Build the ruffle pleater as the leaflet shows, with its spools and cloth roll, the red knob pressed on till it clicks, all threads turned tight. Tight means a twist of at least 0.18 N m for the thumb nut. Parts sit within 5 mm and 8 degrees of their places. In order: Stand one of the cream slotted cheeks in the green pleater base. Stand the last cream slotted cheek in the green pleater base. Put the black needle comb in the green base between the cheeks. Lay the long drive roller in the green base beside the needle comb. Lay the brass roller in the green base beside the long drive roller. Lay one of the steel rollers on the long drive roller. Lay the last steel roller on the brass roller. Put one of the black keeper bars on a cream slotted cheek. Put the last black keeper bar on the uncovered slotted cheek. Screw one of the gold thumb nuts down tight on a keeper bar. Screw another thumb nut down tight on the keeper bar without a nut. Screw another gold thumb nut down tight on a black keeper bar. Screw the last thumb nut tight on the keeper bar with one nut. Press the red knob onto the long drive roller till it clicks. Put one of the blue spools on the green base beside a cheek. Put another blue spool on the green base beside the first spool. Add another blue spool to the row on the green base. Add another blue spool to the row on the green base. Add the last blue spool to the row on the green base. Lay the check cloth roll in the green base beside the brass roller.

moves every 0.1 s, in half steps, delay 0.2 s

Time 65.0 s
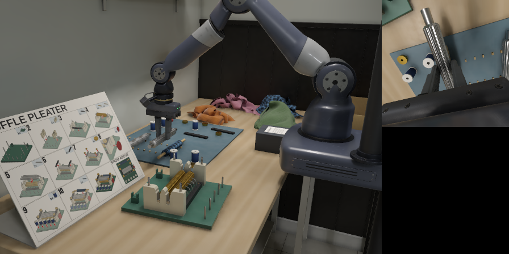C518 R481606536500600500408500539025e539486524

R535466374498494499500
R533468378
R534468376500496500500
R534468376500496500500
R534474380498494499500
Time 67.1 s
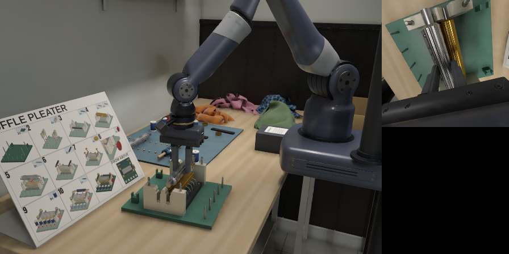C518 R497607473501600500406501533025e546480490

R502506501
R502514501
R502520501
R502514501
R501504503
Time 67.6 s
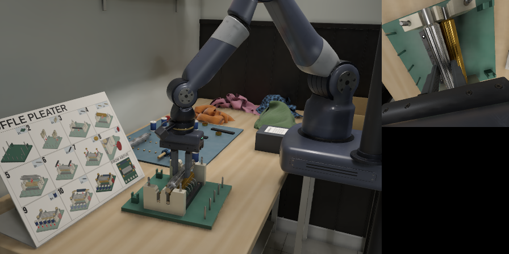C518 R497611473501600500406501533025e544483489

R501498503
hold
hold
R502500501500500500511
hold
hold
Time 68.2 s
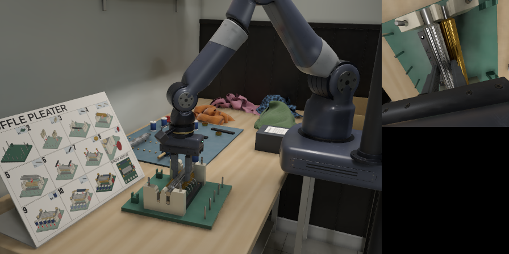C518 R497613473501600500406501533025e543484489

hold
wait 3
R501482503
R500460504
R497436514
R491426531500500500506
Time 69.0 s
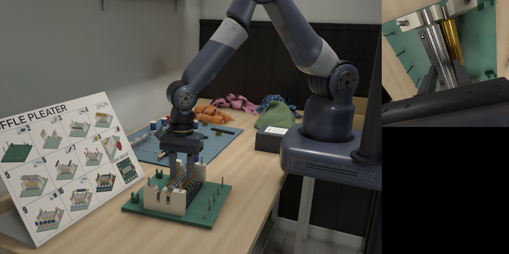C518 R497609474501600500406501533036e545481490

R474442563501502503500
R460466594502502505500
R452494610503504503500
R449512618501504503500
R448520619500502504500
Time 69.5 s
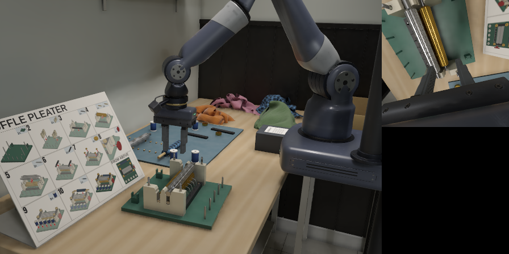C518 R488597493498600501406498535042e548477501

R447520623502504505500
R448520621502504505500
R448522621502504505500
R448520619502504505500
R448520621504504506500
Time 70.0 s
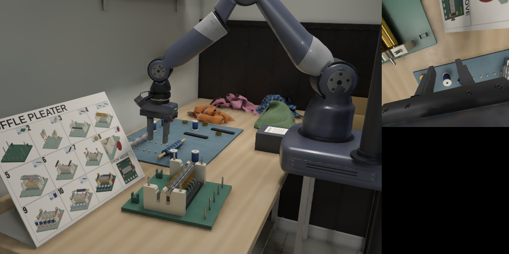C518 R473603526495600501408495538042e538486518

R448520621
R448520621502502505500
R448520621502504505500
R449520618502504505500
R455524603502504505500
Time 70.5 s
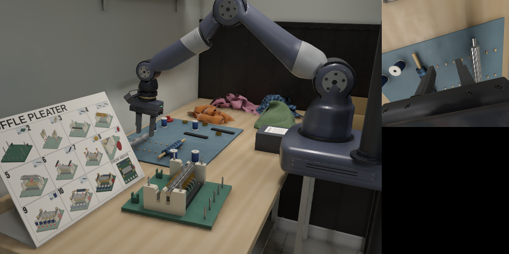C518 R458609559491600503409491540042e531503535

R462526584
R476530553503502503500
R489532524
R498520506
hold
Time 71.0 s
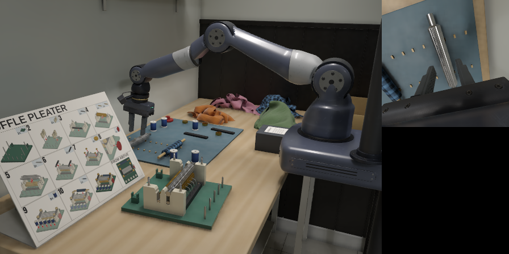C518 R450617578489599505410488542042e527521545

hold
R503508499
R502518501
R504524501
R504524501
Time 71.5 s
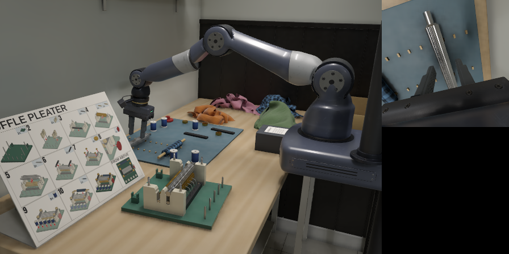C518 R450620578489599505410488542042e526523545

R502522501
R502516501
R503508499
hold
hold
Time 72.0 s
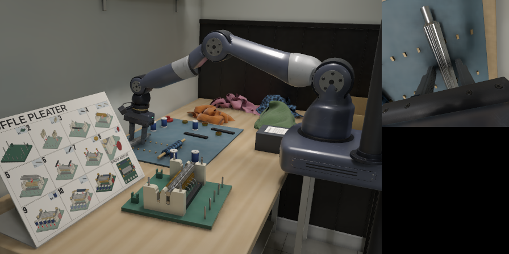C518 R450625579489599505410488542042e526526546

R500498500500500500460
R502498501500500500460
R502498501500500500460
hold
hold
hold
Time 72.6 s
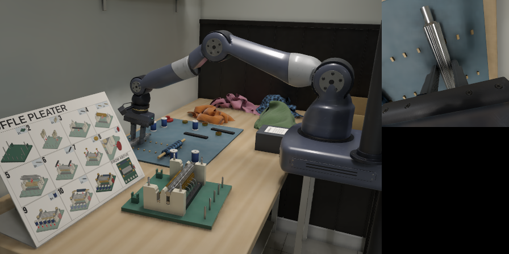C518 R450625579489599505410488542025e526527546

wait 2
R503482499
R507464492
R520448469498500499500
R538442439497498497500
R551448415498496495500
